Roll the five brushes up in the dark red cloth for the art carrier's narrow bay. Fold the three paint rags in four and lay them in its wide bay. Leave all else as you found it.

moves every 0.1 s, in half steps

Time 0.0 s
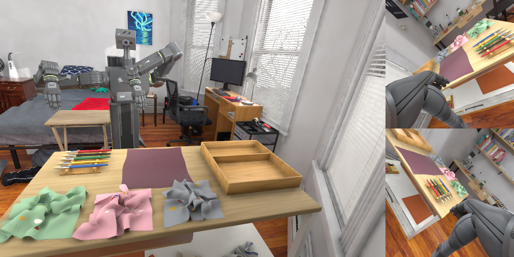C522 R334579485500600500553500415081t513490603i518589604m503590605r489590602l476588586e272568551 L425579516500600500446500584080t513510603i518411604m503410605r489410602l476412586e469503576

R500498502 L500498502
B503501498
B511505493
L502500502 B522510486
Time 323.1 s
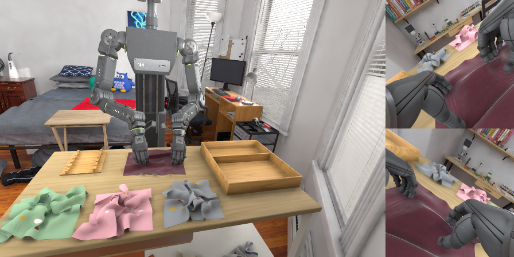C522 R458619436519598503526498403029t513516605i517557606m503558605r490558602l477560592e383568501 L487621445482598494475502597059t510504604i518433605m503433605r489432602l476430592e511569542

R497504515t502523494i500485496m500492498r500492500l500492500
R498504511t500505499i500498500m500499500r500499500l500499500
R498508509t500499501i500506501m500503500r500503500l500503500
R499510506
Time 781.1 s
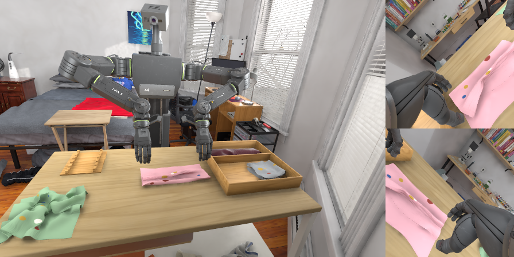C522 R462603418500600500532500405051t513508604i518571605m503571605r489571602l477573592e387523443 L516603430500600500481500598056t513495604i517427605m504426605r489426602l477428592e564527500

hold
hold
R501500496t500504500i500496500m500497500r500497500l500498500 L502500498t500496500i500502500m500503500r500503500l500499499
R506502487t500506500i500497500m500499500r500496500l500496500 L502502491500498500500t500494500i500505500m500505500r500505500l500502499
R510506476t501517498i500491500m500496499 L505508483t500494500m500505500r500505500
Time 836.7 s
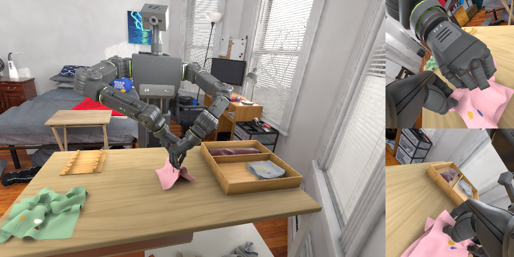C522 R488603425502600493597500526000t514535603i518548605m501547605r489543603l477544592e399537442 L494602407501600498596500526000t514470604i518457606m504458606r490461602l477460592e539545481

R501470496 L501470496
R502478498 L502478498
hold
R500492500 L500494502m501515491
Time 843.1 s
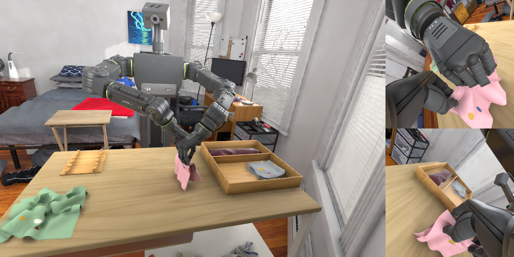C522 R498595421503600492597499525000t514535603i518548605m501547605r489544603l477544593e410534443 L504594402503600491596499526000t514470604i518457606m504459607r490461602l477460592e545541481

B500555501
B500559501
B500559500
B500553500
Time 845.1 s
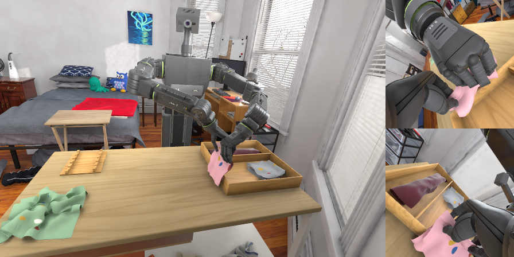C522 R537596432502600492597500526000t514535603i518548605m501547605r489544603l477544593e447535453 L542595412503600491596500527000t514470604i518457606m504459607r490461602l477460592e581541491

R528518511 L526520509498502498500
R528520511 L528524511
R528518509 L528524509
R526518509 L526522509
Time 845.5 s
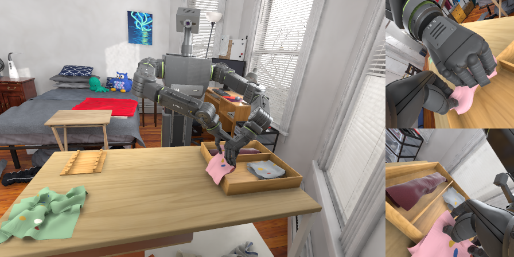C522 R541600433502600492597500526000t514535603i518548605m501547605r489544603l477544593e452537454 L547599413503599490597500526000t514470604i518458606m504459607r490461602l477460592e583543493

R524520510 L524522510
R522520510 L522522510
R522520510 L524522510
R522520510 L524520508
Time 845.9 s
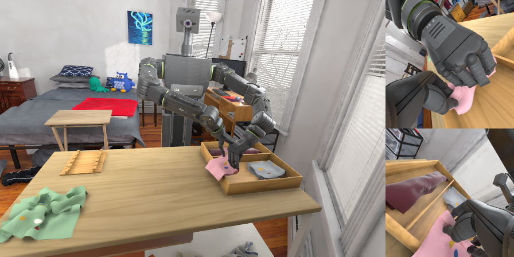C522 R546603434502600492597500526000t514535603i518548605m501547605r489544603l477544593e456540455 L551602414503599490597500526000t514470604i518458606m504459607r490461602l477460592e584545494

R524520510 L524520510
R524520510 L524520510
R524518508 L524520510
R522518508 L522518508
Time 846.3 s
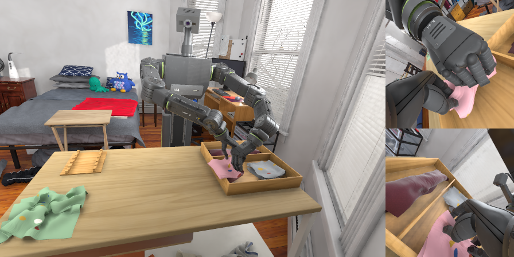C522 R550607435502600492597500526000t514535603i518548605m501547605r489544603l477544593e461542457 L555606415503599490597500526000t514470604i518458606m504459607r490461602l477460592e585547496

R522516510 L522518508
R522514510 L522516508
R524512510 L524514510
R524510510 L524512510
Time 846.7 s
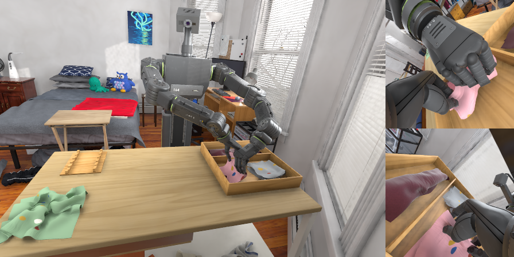C522 R554610436502600492597500526000t514535603i518548605m501547605r489544603l477544592e465545459 L559609416503599490597500526000t514470604i518458606m504459607r490461602l477460592e585549496

R524510510 L524510510
R524508510 L524510510
R520506509e523522512 L520508509
R514504508e518518507 L516504507
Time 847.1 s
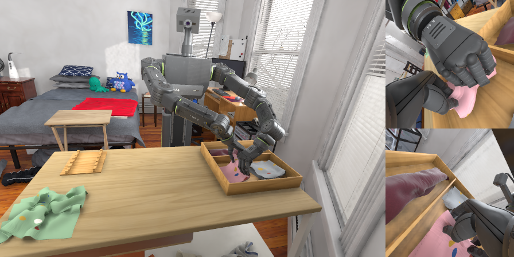C522 R558612437502600492597500526000t514535603i518548605m501547605r489544603l477544592e470547461 L564611417503599490597500526000t514470604i518458606m504459607r490461602l477460592e586550497

R507502505e511514504 L507502505
Re507504503
hold
hold
R499498504 L498500502
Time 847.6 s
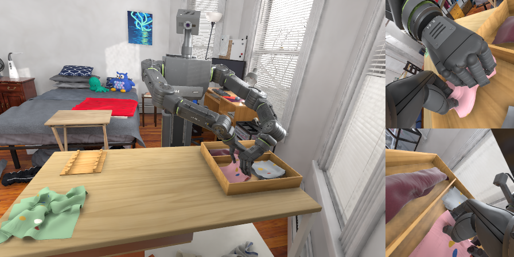C522 R559612438502600492597500526000t514535603i518548605m501547605r489544603l477544592e471548461 L565611418503599490597500526000t514470604i518458606m504459607r490461602l477460592e587551498

R503500504 L503500504
R505502505e510516510 L507502505
R509502504e513518514 L511504506
R509504506 L511506506
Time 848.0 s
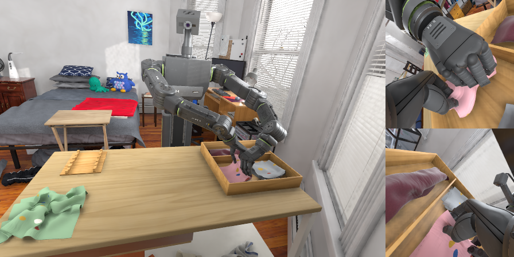C522 R560613438502600492597500526000t514535603i518548605m501547605r489544603l477544592e472550462 L566612418503599490597500526000t514470604i518458606m504459607r490461602l477460592e587551498

R511506506 L511506506
R511506506 L511506506
R509506506 L511508506
R509506506 L509508504
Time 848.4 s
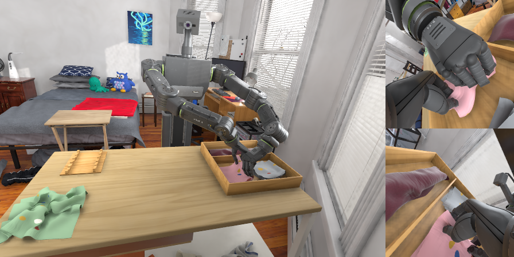C522 R563614439502600492597500526000t514535603i518548605m501547605r489543603l477544592e475551464 L568613419503599490597500526000t514470604i518458606m504459607r490461602l477460592e587552498

R507506505 L507506505
L503504504
hold
hold
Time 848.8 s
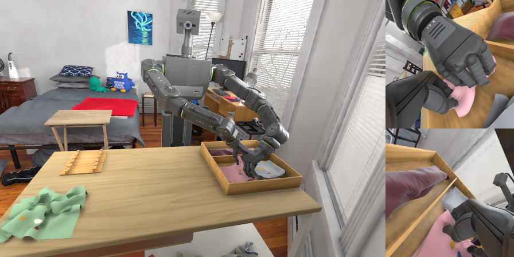C522 R564615439502600492597500526000t514535603i518548605m501547605r489543603l477544592e476552465 L569614419503599490597500526000t514470604i518458606m504459607r490461602l477460592e587552499

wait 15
Rt505535478 Lt504460476
Rt504530482i498482491m503490495r501500499l499501500 L498498502500500500500t503464480i497520489m501511493r499498500l499498500
R499498504t501511494i499495497m502499498r500507500l499507500 Lt500483493i499504497m500498497r499493500l498490501
R501496504t499490501i499508500m502510500r500514499l499515500 L501496504t498506500i500487501m500485499r499481500l499482501
R503496506t498483502i499512501m502512500r500517500l500517499 L503496506t498513501i500483500m500480501r499479501l500483500
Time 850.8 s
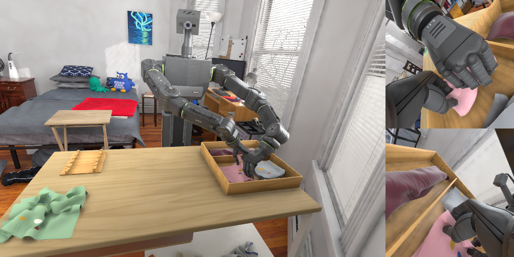C522 R564615439502600492597500525003t514534602i518550605m502550605r489550603l476551593e477552465 L570614419503599490597500526001t514468604i518454606m503453606r489454602l475451593e587552498

R505496503t499480502i499513501m502513500r501511499l501511499 L505496505t498517501i499483499m501483499r501486500l501490499
R505496505t500489501i500507500m501506500l501506499 L507496505t499511500i499491499m500493499r501494499l501494499
R505496503 L507496505t500504500i500497500l501496499
R507496505m500499500l500501500 L507494505i500501500m500501500
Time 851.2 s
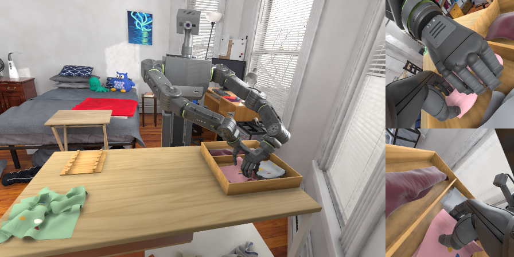C522 R566615439502600492597500525031t513517605i518561605m504562605r490561602l477563592e478552466 L571614419503599490597500526031t512483604i517438605m503438605r489440602l476439592e587552499

R507492505t500501500i500499500 L507492507t500499500
R509488506 L509488506
R507482505 L507482507
R505478505 L505478505e506484499
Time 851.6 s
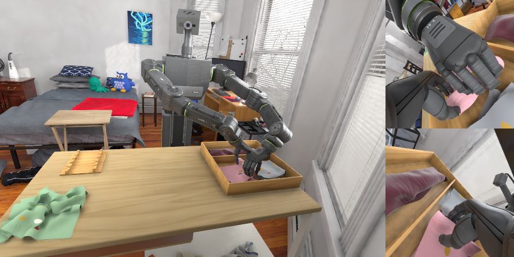C522 R567613440502600492597500525030t513518605i518560605m504561605r490561602l477563592e480551467 L573613420503599490597500526030t512482605i517440605m504439605r489439602l477438591e589551499

R503472504 L503472504
R499466504 L501466504
R498460502 L499460504
R496456503 L496456503
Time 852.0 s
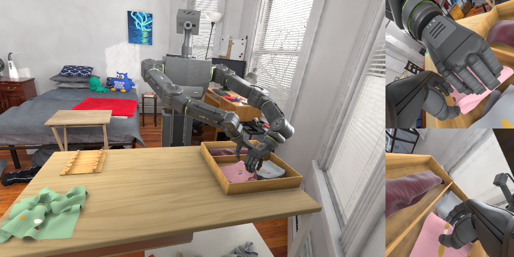C522 R568609440502600492597500525030t513518605i518560605m504561605r490561602l477563592e479549466 L574608420503599490597500526030t512482604i517440605m504439605r489439602l477438591e591548500

R494454501 L496454503
R492452501 L494452501
R490452500 L490452500
R488452500 L488454500
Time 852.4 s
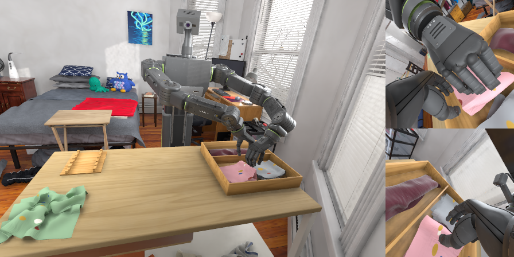C522 R568601440502600492597500525030t513518605i518560605m504561605r490561602l477563592e477545463 L573600420503599490597500526030t512482604i517440605m504439605r489439602l477438591e593545501

R488460500 L488460500
R488468502 L490468500
L492480501
hold
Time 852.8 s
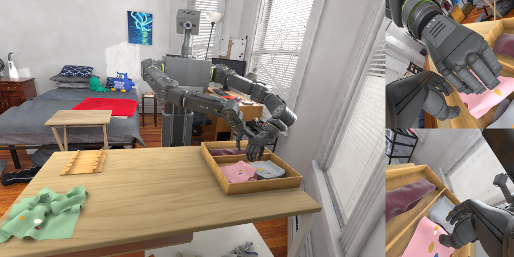C522 R566596440502600492597500525030t513518605i518560605m504561605r490561602l477563592e475542461 L572595419503599490597500526030t512482604i517440605m504439605r489439602l477438591e594543501

R496496501
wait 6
L496498503
hold
hold
R499502504t500505500i500496500m500495500r500495500l500495500 L497502505t500495500i500504500m500505500r500504500l500506500
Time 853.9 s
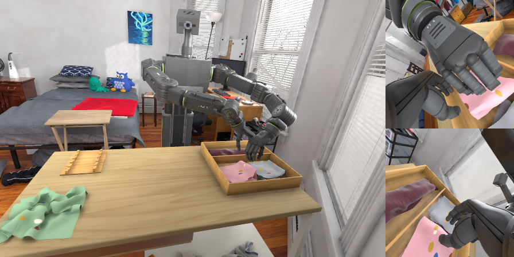C522 R566596439502600492597500525030t513518605i518560605m504561605r490561602l477563592e474542461 L572595420503599490597500526030t512482604i517440605m504439605r489439602l477438591e594543501

R499506506502500500500 L499506506502500500500
R499514508t500505500i500495500m500495500r500495500l500495500 L499516508504500501500t500495500i500504500m500505500r500504500l500505500
R502520510504500501500t500505500i500495500m500495500r500495500l500495500e514508510 L501524508t500496500i500504500m500505500r500504500l500505500
R502526512506500501500i500495500m500495500r500495500l500495500 L502530510506500501500t500496500i500504500m500505500r500504500l500505500
